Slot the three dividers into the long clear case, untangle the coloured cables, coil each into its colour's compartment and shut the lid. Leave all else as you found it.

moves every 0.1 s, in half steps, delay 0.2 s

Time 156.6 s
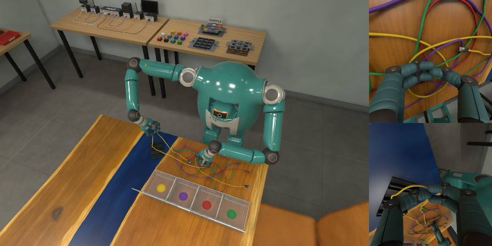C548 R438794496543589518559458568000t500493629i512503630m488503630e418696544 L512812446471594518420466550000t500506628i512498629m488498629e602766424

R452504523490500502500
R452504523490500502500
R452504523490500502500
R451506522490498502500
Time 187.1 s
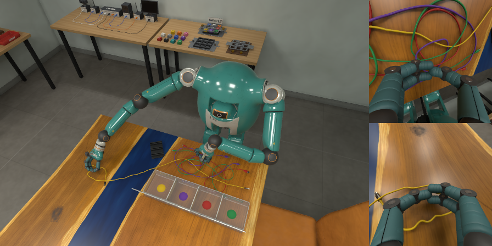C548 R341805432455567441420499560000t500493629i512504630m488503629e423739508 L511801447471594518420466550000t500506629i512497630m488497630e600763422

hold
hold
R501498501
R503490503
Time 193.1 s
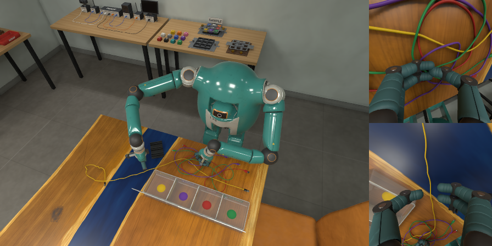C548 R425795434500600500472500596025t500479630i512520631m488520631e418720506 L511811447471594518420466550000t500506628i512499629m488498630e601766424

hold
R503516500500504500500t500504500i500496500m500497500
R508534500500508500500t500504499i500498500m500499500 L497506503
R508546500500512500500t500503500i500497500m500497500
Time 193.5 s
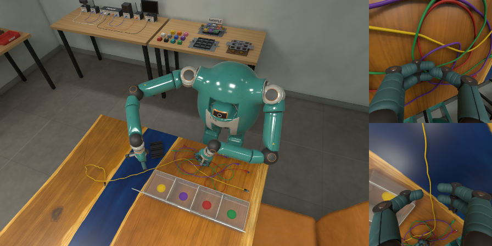C548 R425795434500600500473500596024t500479630i512520631m488520631e419721506 L511812447471594518420466550000t500506628i512499629m488498630e601766424

R510548498500512500500t500502499i500499499m500499499
R508546500500510500500t500501500i500499500m500498500
R506540500500506500500t500500499i500498499
R500534500t500499500i500500501m500501500
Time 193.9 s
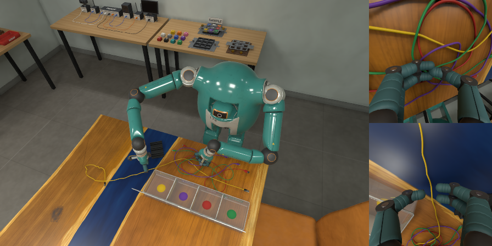C548 R428805434500600500480500598018t500483629i512517630m488517630e420726505 L511812447471594517420466550000t500506628i512499629m488498630e601766424

R500528500m500500501
R500514500
R500504500m500499500
Ri500499500
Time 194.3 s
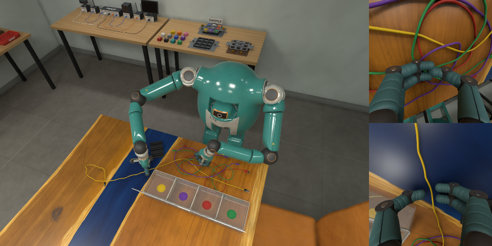C548 R428812434500600500482500598018t500482629i512517631m488517631e421729504 L511812447471594517420466550000t500506628i512499629m488498630e601766424

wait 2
R500502500
R499506499
R499510499
R500510500
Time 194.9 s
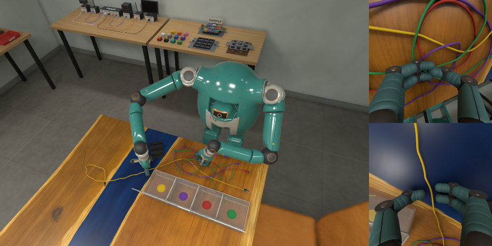C548 R428812434500600500482500598018t500482629i512516631m488517631e421730504 L511812447471594517420466550000t500506628i512499629m488498630e601766424

R500500500
Ri500501500
Ri500501500
hold
hold
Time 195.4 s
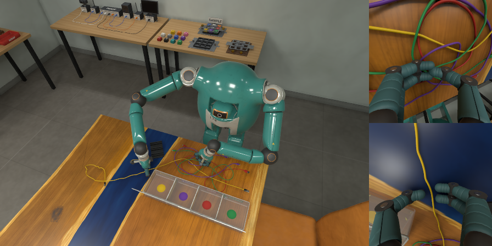C548 R428813434500600500482500598018t500482629i512516630m488516630e421730504 L511812447471594517420466550000t500506628i512499629m488498630e601766424

hold
Rt500503500i500498500m500498500
Rt500505500i500495500m500495500
hold
Rt500504500i500495500m500495500
Rt500503500i500495500m500495500
Rt500503500i500495500m500495500 L499506501
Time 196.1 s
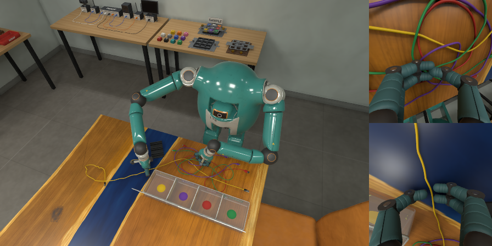C548 R428813434500600500482500598008t500487629i512512630m488512630e421730504 L511812447471594517420466550000t500506628i512499629m488498630e601766424

Rt500503500i500495500m500495500
Rt500504500i500495500m500495500
R500502500t500504500i500495500m500495500
Rt500504500i500495500m500495500
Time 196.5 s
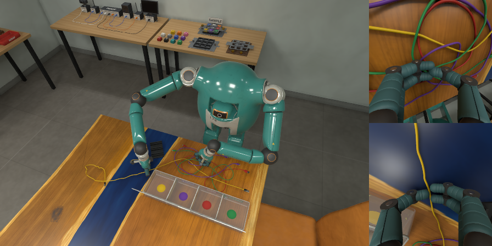C548 R428813434500600500482500598000t500490629i512506631m488506631e421730504 L511812447471594517420466550000t500506628i512499629m488498630e601766424

R500504500t500505500i500495500m500495500
hold
Rt500503498i500497498m500497498
Rt500506495i500494496m500494496
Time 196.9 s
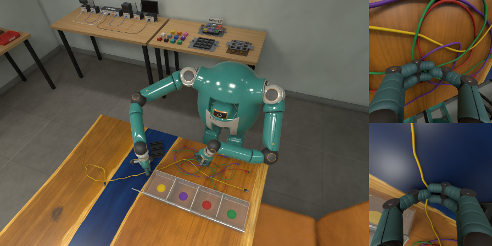C548 R428813434500600500482500598000t500493631i512503632m488503632e421730504 L511812447471594517420466550000t500506628i512499629m488498630e601766424

Rt500509494i500492495m500492495
Rt500509494 L497506503
hold
R500500500
R499484501
R499464501
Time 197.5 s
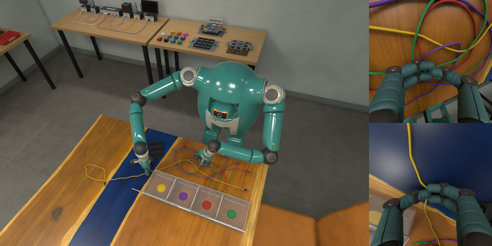C548 R428813434500600500482500598000t500493630i512502631m488502631e421730503 L511812447471594517420466550000t500506628i512499629m488498630e601766424

R499448507500502500500 L499506501
R497442517500504500500
R495440537500512500500
R492440560501520499500
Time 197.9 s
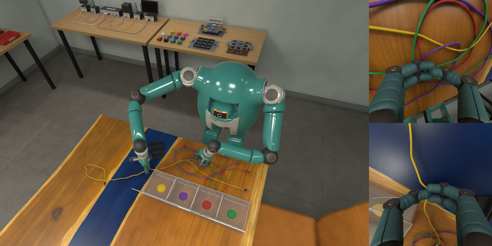C548 R428804435500600500483500599000t500493630i512501631m488502631e419724507 L511812447471594517420466550000t500506628i512499629m488498630e601766424

R491442575501526499500
R493444579500528500500
R493450582501528499500
R491454586501528499500
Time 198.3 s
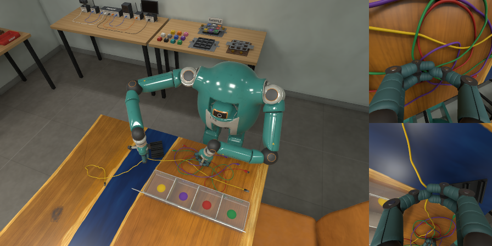C548 R427791448500600500499500600000t500493630i512501631m488502631e415713522 L511812447471594517420466550000t500506628i512499629m488498630e601766424

R493466585503528494500
R494476581504526487500
R494486578505526480500
R494492575505524474500
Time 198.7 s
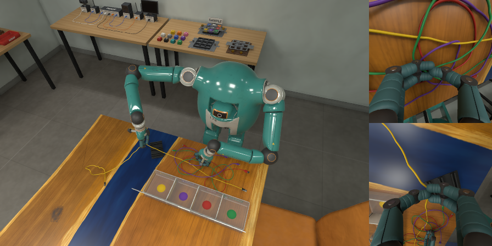C548 R425782467503600500521499598000t500493630i512501631m488502631e417698539 L511812447471594517420466550000t500506628i512499629m488498630e601766424

R495498574507524470500
R497504572507524470500
R497508572507524470500
R495510574507526470500
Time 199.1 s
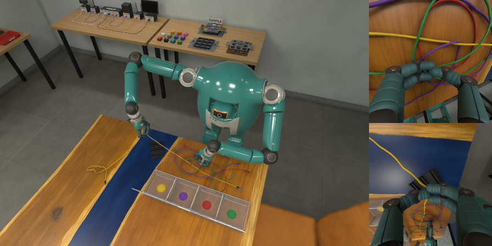C548 R425780484522598502538490592000t500493630i512501631m488502631e421687548 L511812447471594517420466550000t500506628i512499629m488498630e601766424

R495510574507524473500
R495512571505524474500
R497512569502522477500
R498514571500518483500
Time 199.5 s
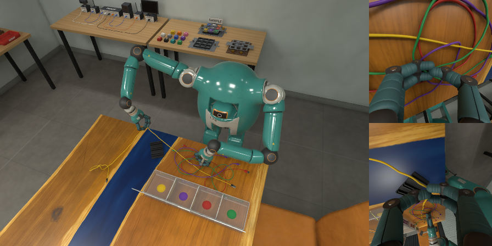C548 R425782500542591500551477583000t500493630i512501631m488502631e425681552 L511812447471594517420466550000t500506628i512499629m488498630e601766424

R500514569497516486500
R500516569497516486500
R498518571498518487500
R497518569497518489500
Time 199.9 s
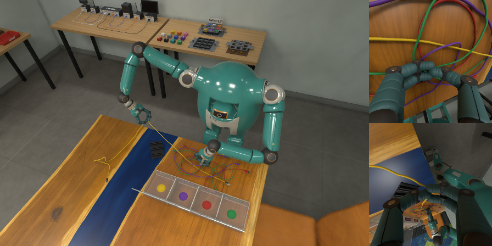C548 R425785515553585492559471575000t500493630i512501631m488502631e427678554 L511812447471594517420466550000t500506628i512499629m488498630e601766424

R498514559497514489500
R499512544497510492500
R500508525500506494500
R500502508
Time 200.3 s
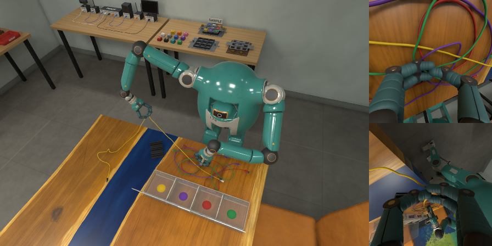C548 R425788529558580483565467569000t500493630i512501631m488502631e427679555 L511812447471594517420466550000t500506628i512499629m488498630e601766424

R499500501
hold
hold
hold
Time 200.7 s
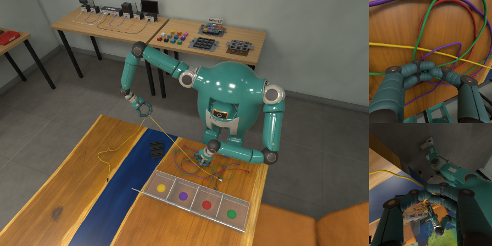C548 R425789531559579482565466568000t500493630i512501631m488502631e427679555 L511812447471594517420466550000t500506628i512499629m488498630e601766424

hold
hold
hold
hold
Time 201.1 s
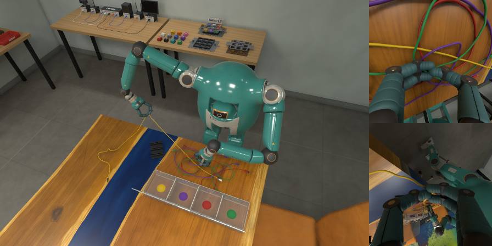C548 R425789531559579482565466568000t500493630i512501631m488502631e427679555 L511812447471594517420466550000t500506628i512499629m488498630e601766424

hold
hold
hold
hold
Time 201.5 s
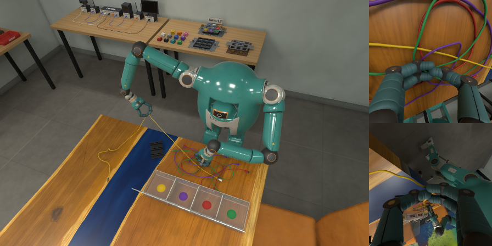C548 R425789531559579482565466568000t500493630i512501631m488502631e427679555 L511812447471594517420466550000t500506628i512499629m488498630e601766424

hold
hold
hold
hold
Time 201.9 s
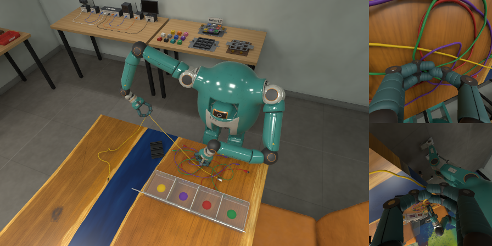C548 R425789531559579482565466568000t500493630i512501631m488502631e427679555 L511812447471594517420466550000t500506628i512499629m488498630e601766424

hold
hold
hold
hold
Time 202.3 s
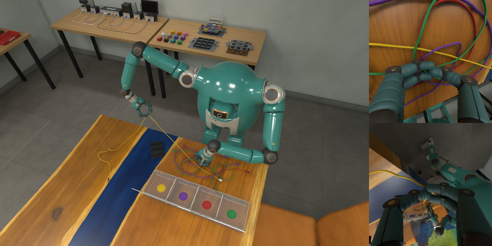C548 R425789531559579482565466568000t500493630i512501631m488502631e427679555 L511812447471594517420466550000t500506628i512499629m488498630e601766424

hold
hold
hold
hold
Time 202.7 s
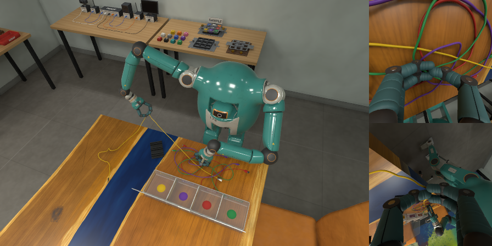C548 R425789531559579482565466568000t500493630i512501631m488502631e427679555 L511812447471594517420466550000t500506628i512499629m488498630e601766424

hold
hold
hold
hold
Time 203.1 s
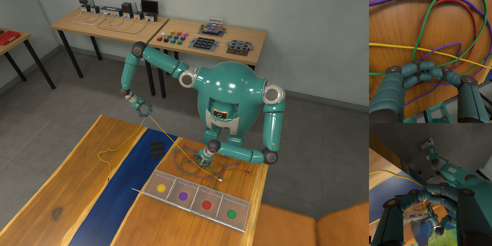C548 R425789531559579482565466568000t500493630i512501631m488502631e427679555 L511812447471594517420466550000t500506628i512499629m488498630e601766424

hold
hold
hold
hold
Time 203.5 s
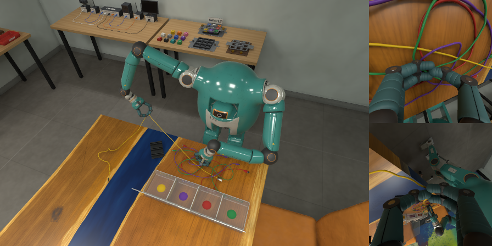C548 R425789531559579482565466568000t500493630i512501631m488502631e427679555 L511812447471594517420466550000t500506628i512499629m488498630e601766424

R487502513501500504500
R475504529502500507500
R468504536502500510500e504498510
R469504534502500510500
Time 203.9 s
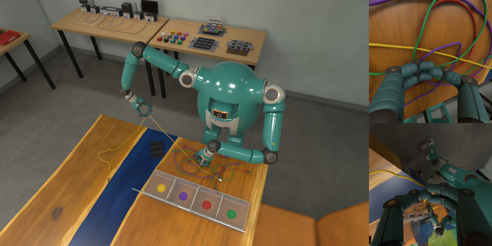C548 R423789533558580483566467567000t500493630i512501631m488502631e427679555 L511812447471594517420466550000t500506628i512499629m488498630e601766424

R472504532502500510500
R479504527503500508500
R486502514
hold
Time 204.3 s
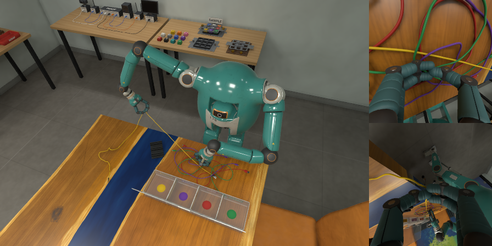C548 R417790541552584484568471567000t500493630i512501631m488502631e427679557 L511812447471594517420466550000t500506628i512499629m488498630e601766425

hold
hold
hold
hold
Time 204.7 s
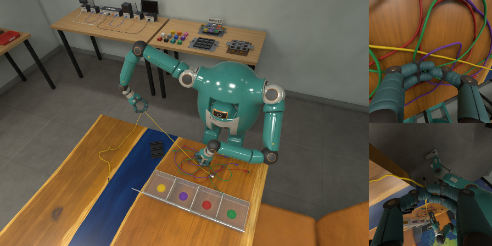C548 R416790542551585484568471567000t500493630i512501631m488502631e427679557 L511812447471594517420466550000t500506628i512499629m488498630e601766425

hold
hold
R492488509501502501500
R485474519501502504500
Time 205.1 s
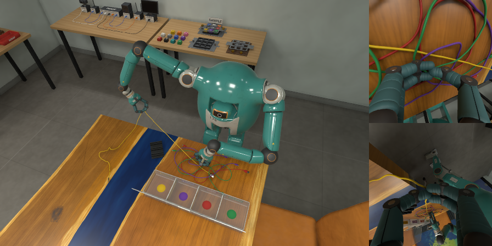C548 R416790542551585484568471567000t500493630i512501631m488502631e427679557 L511812447471594517420466550000t500506628i512499629m488498630e601766425

R481466523502500507500
R479466522502498507500
R480470520503500506500
R483476517501500504500
